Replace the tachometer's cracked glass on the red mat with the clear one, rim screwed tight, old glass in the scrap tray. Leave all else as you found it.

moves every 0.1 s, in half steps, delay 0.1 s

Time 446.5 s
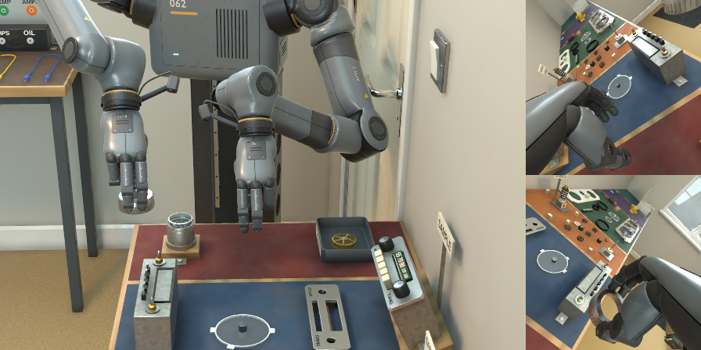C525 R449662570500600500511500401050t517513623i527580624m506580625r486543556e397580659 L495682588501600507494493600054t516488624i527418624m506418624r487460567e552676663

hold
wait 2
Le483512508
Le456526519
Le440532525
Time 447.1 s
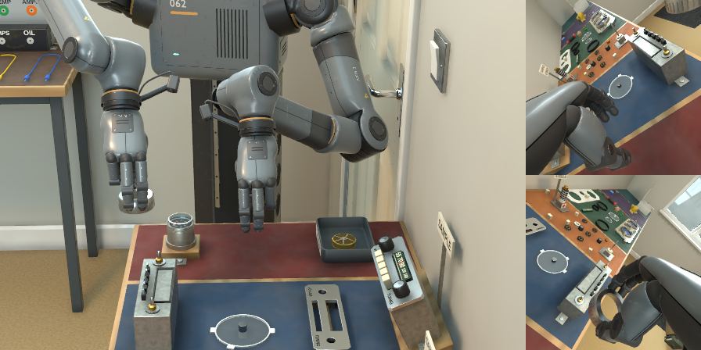C525 R450662570500600500511500401050t517513623i527580624m506580625r486543556e397580659 L496682588501600507494493600054t516488624i527418624m506418624r487460567e548678665

Rt502537490i499481497 Le436528527
Le434524526
R497500501 L497502501e434520526
L499502502e441514523
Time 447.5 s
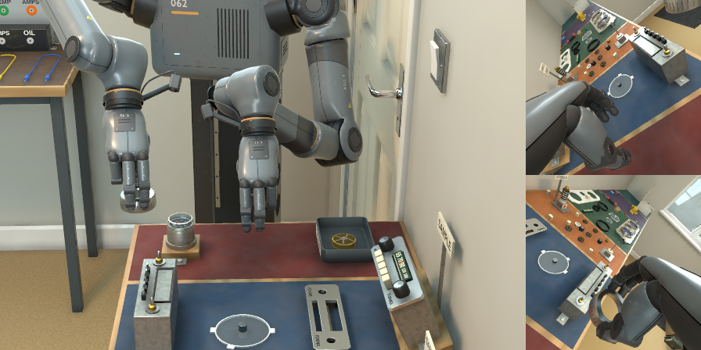C525 R450662570500600500511500401050t516513623i527580625m506580625r486543556e397580659 L496682588501600507494493600054t516488624i527418624m506418624r487460567e534684670

Le465506513
hold
hold
R503500499 L505496489493496500500e519498496
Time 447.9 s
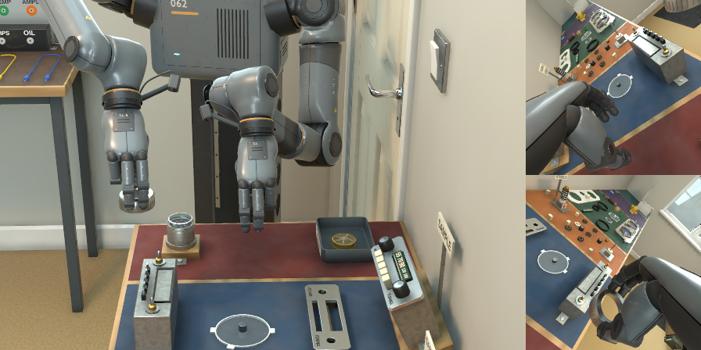C525 R450662571500600500511500401050t516513623i527580625m506580625r486543556e397580659 L495682588501600507494493600054t516488624i527418624m506418624r487460567e530685672

L508492474486490503500e537494489
L510488453489484502500e537480462
L513484434496478499500e516468443
R498500499 L516480419497474501500e492464437
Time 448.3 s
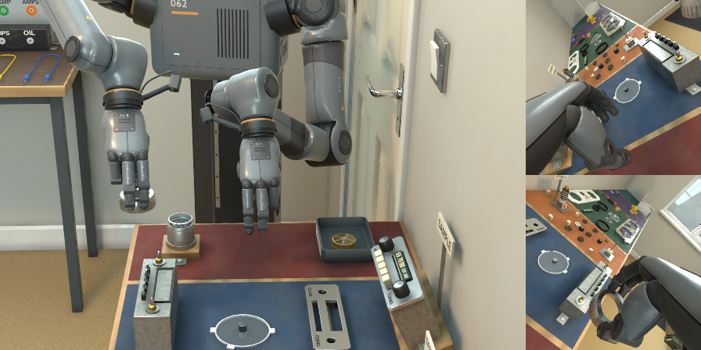C525 R450662571500600500511500401050t516513623i527580625m506580625r486543556e397580659 L497680581500600500485500599054t516488624i527418624m506418624r487460567e536681665

L516482415499472502500e479462438
L516480415500472500500
L517478417498472499500
Rt505537490i499481497 L518480420498472499500
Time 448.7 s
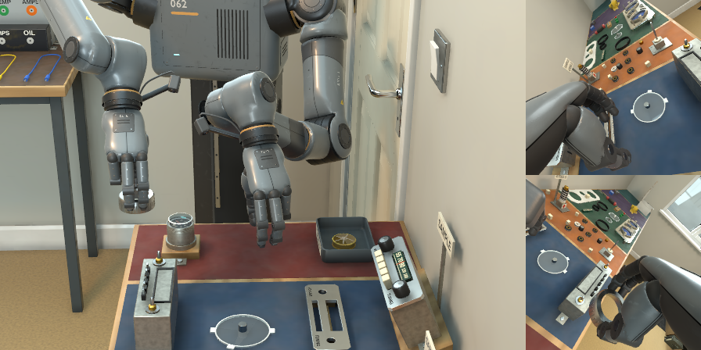C525 R450662570500600500511500401050t516513623i527580625m506580625r486543556e397580659 L501676562500600501464499593054t516488624i527418624m506418624r487460567e531671651

L516482426498476499500
L510486442497482501500e473460465
L506492463499488502500
L503496485500494500500
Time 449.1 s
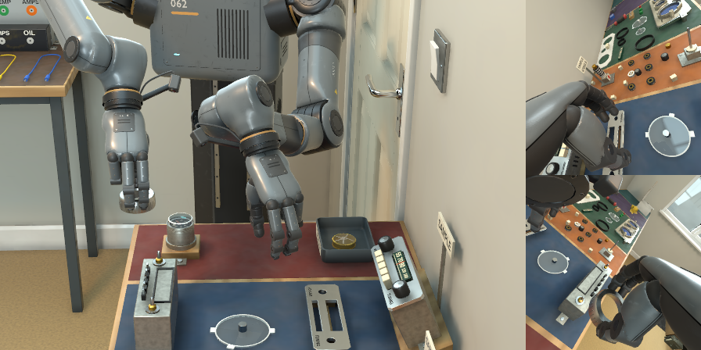C525 R450662570500600500511500401050t516513623i527580625m506580625r486543556e397580659 L504672548500600501449499586054t516488624i527418624m506418624r487460567e526662643

hold
hold
hold
R504506512500498500500 L502490494
